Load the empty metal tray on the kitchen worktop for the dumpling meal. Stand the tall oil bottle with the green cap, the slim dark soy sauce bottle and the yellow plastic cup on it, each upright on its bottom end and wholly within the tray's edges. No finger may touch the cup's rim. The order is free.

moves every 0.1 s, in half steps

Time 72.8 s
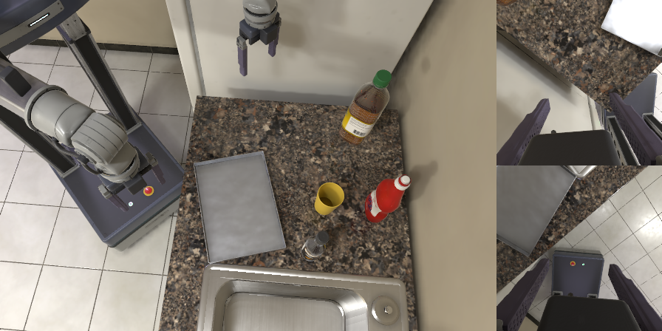C566 R445684317500600500425500434080e423621330 L505684402500600500425500434080e481621411

R498498499 L498498499
R489498503 L504498489497498497500
R473498506 L512498470492496493500
R448498510 L523496444485494487500
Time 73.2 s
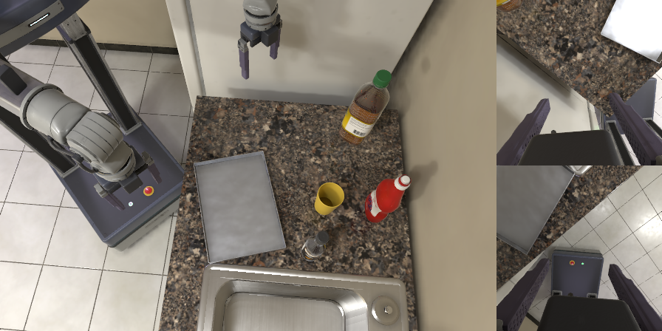C566 R443684318500600500425500434080e421621330 L506684400502600498426500433080e481621410

R430498515 L532492424481492481500
R413498520 L539488410477490475500
R404498523 L542482404473488472500
R398498527 L544476405472488472500
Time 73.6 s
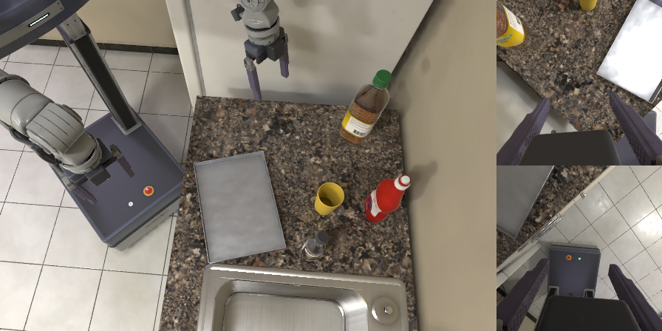C566 R426684322500600500425500434080e407621334 L514682382519597482431500428080e479621404

R399498530 L543470409472488472500
R406498530 L543466415474488470500
R417498527 L542460419474488470500
R434498522 L543456422475490468500
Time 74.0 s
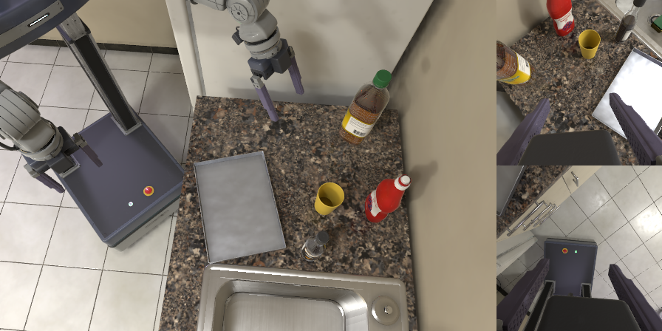C566 R408684327500600500424500434080e389621341 L523676366539587469437500422080e476621397

R450498517 L543450422475490468500
R471498511 L542446423475490468500
L543440422475490466500
L542440425477490469500
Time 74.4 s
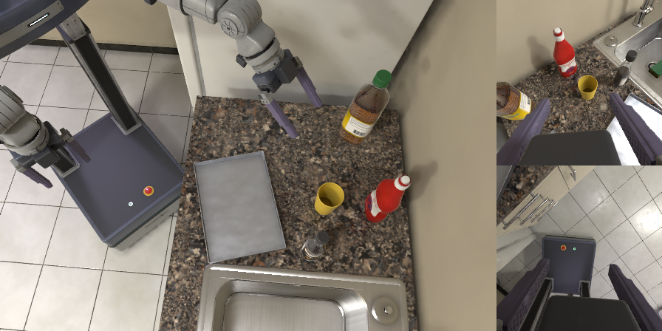C566 R403684329500600500425500434080e383621344 L531666351558571460442500418080e474621390

R500498500 L538440430480492470500
L532448443483494475500
L523458455487494481500
L513474473491496489500
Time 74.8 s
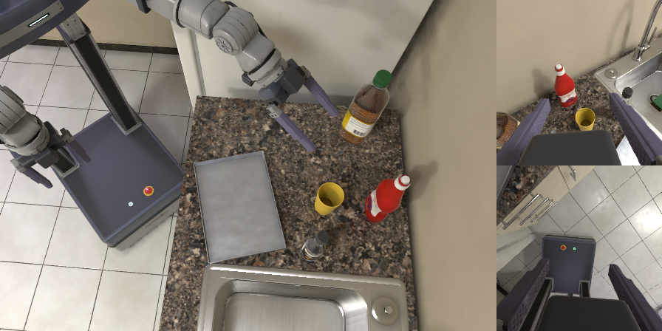C566 R403684329500600500424500434080e383621344 L537657341569557456446500416080e473621383

L506486487
hold
hold
hold
hold
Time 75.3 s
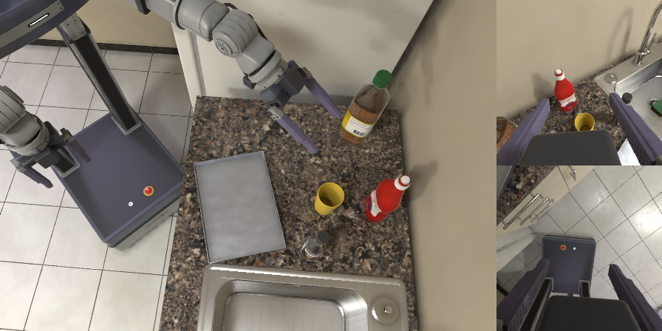C566 R403684329500600500425500434080e383621344 L537656340570556456447500416080e473621382

L498498499
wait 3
R498500499 L497500501
R498506499e498508499 L497506501e500508500
R498516499e498518499 L499516502e500518500
R500526500e500528500 L500526500e500528500
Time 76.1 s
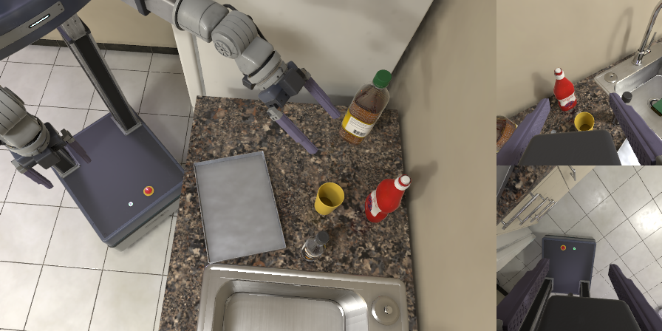C566 R403685329500600500425500434080e383622344 L537658340570556456447500416080e472622382

R500536500e500538500 L500534500e500538500
R500544500e500544500 L498542499e501544498
R500552500e500548500 L498550499e501548498
R500560500e500550500 L498558499e503550497
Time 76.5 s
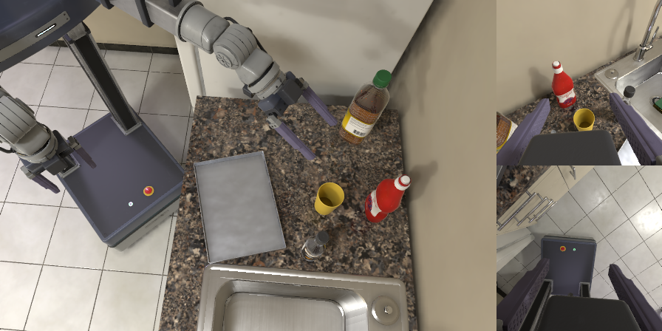C566 R403692329500600500424500434080e383630344 L537664340570556455447500416080e472630382

R500562500e498550499 L500560500e506550496
R498562499e498550499 L500558500e503550497
R498562499e498550499 L500558500e503550499
R498562499e498550499 L498554499e501550498
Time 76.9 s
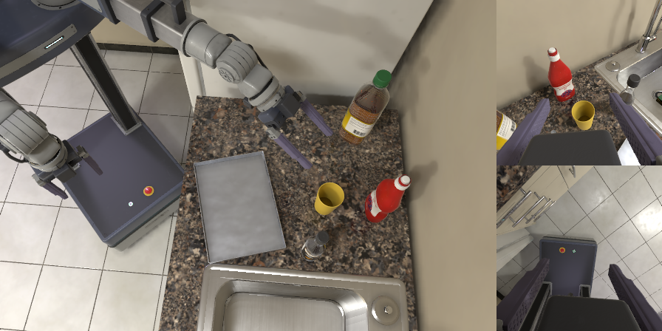C566 R403703329500600500425500434080e383641344 L537677340569557456447500416080e473641382

R500564500e500550500 L498556499e501550498
R500564500e500550500 L498556499e501550498
R499564502e500550500 L500556500e503550499
R497564501e498550499 L500554500e500550500
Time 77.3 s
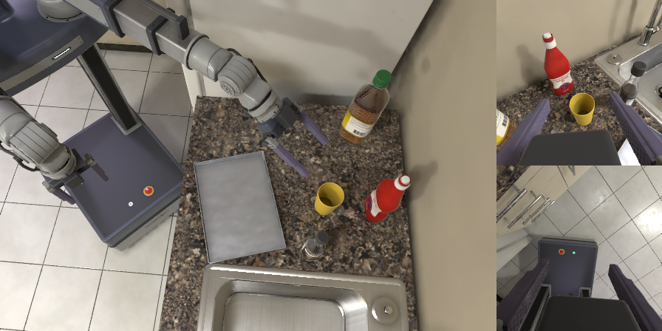C566 R403712329500600500424500434080e383650344 L537685340569558456447500416080e473650382

R498564499e498550499 L500554500e500550500
R500564500e500550500 L499556502e500550500
R500560500e500550500 L500552500e500550500
R500560500e500550500 L500552500e500550500
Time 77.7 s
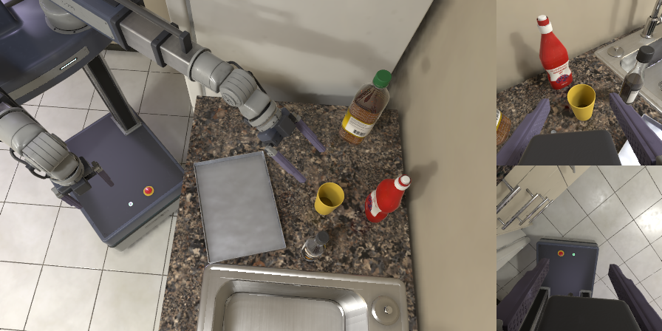C566 R403723330500600500425500434080e383661344 L537697340569557456447500416080e473661382

R498564499e498550499 L498554499e501550498
R498562499e498550499 L498556499e501550498
R500562500e500550500 L498554499e500550500
R500564500e500550500 L500556500e500550500
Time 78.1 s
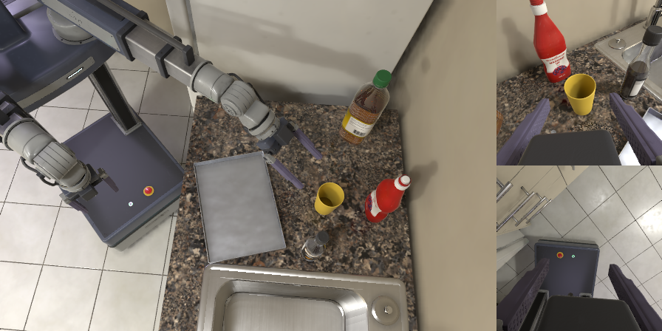C566 R403733329500600500425500434080e383670344 L537707340569557456447500416080e473670382

R500560500e500550500 L500552500e500550500
R498564499e498550499 L500556500e500550500
R500562500e498550499 L497554501e500550500
R500560500e500550500 L497554501e500550500
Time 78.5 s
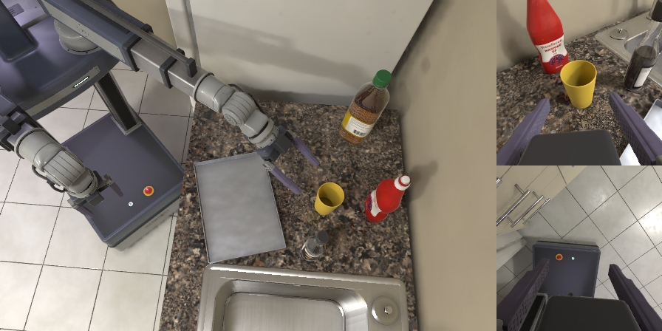C566 R403742329500600500425500434080e383680344 L537715340569557456447500416080e473680382

R500562500e500550500 L498552499e500550500
R498560499e498550499 L500552500e501550498
R498556499e498550499 L500548500e500550500
R499548502e498550499 L500542500e497550503
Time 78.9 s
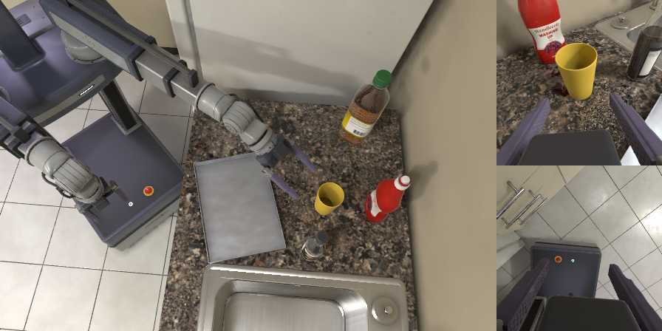C566 R403753329500600500425500434080e383691344 L537726340569557456447500416080e473691382

R499538502e500538500 L500532500e497538501
R500524500e500524500 L498520499e498524499
L498508499
hold
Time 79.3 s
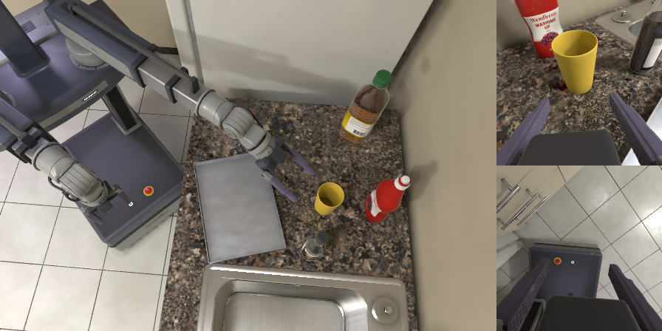C566 R403759329500600500425500434080e383696344 L537731340570556455447500416080e472696382

L500498500
hold
hold
L515502492502500501500
L532504481
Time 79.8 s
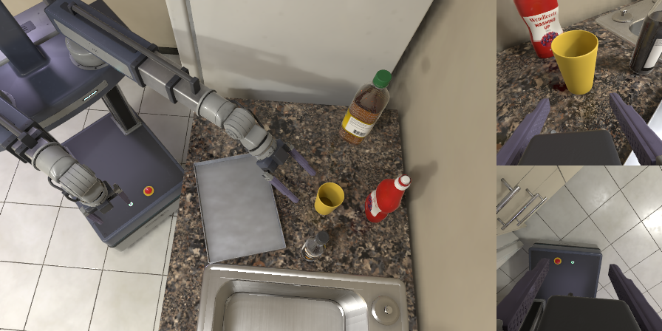C566 R403759329500600500424500434080e383696344 L539732339570556456446500416080e473696381

L553508467503500503500
L562510459504500506500
L564512458504500506500
L557510462503500505500
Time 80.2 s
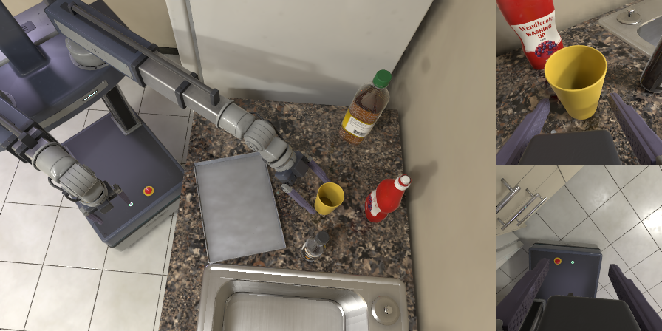C566 R403759329500600500425500434080e383696344 L550734332568560457446501416080e485696374

L546506469503500505500
L533504477
L519502487
hold
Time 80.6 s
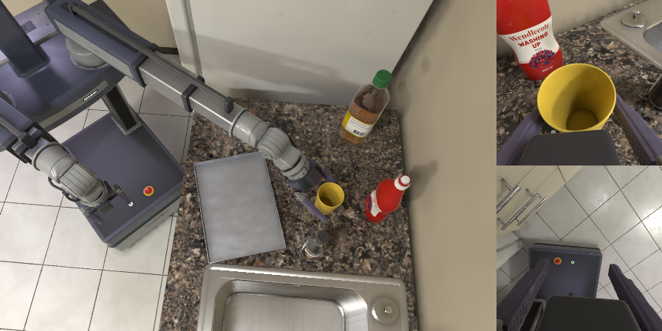C566 R403759329500600500425500434080e383696344 L556735328567562458446500416080e494696368

hold
L498498499
hold
L499498497500500500474
hold
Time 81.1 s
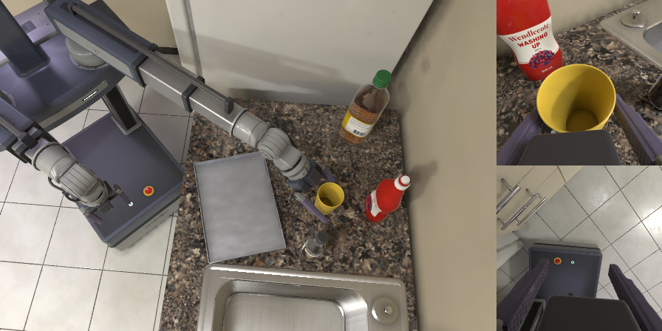C566 R403759329500600500425500434080e383696344 L556735328567562458446500416080e494696368

hold
hold
hold
hold
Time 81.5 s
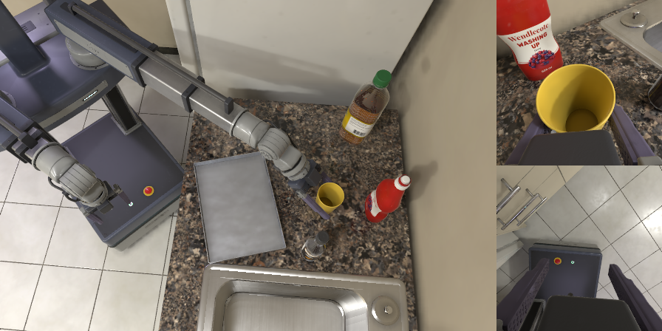C566 R403759329500600500425500434080e383696344 L556735327566562458446500416060e494696368

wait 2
L497488501496500494492
L497476503493498489500
L494466504491498484500
L492460504489500482500
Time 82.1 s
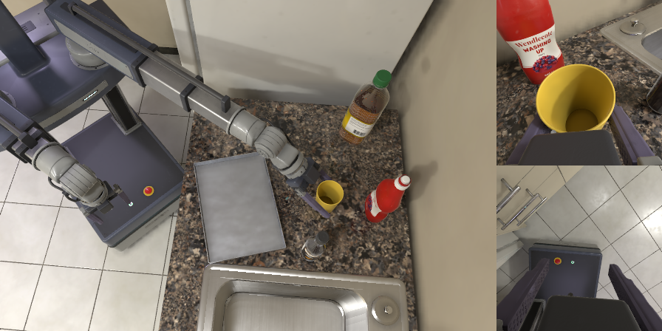C566 R403759329500600500425500434080e383696344 L556732328570557456447500415059e491696369

L492458504487500481500
L494458504487500481500
L495464503491500484500
L495470503492500487500
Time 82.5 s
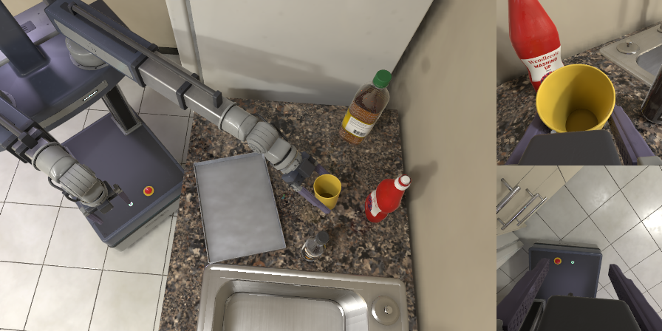C566 R403759329500600500425500434080e383696344 L555725329575546453447500415059e487696372

hold
hold
hold
hold
L478498495500504500500
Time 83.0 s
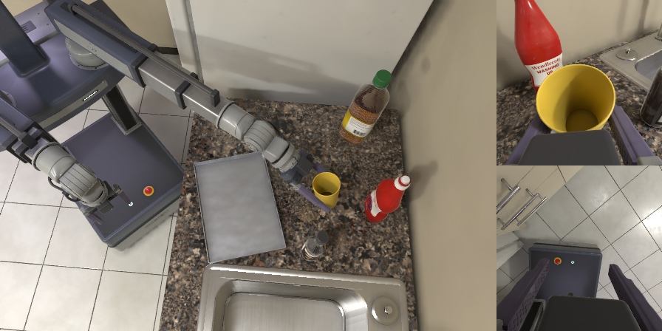C566 R403759329500600500425500434080e383696344 L555723329577542452447500415059e486696373

L454500487500506500500
L423500479500510500500
L406500473500510500500
L395498467500512500500
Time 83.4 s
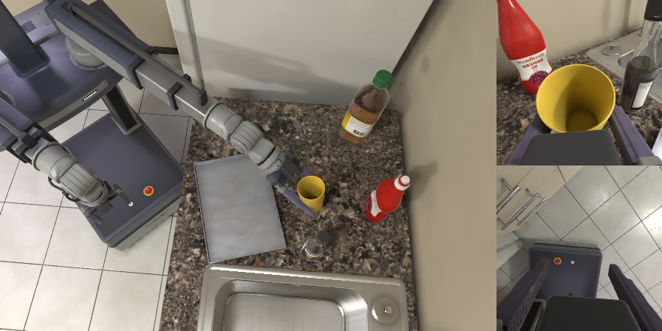C566 R403759329500600500424500434080e383696344 L543723325574542448443500418059e476696373

L392498464500512500500
L391498461500512500500
L391498461500512500500
L391498460500512500500
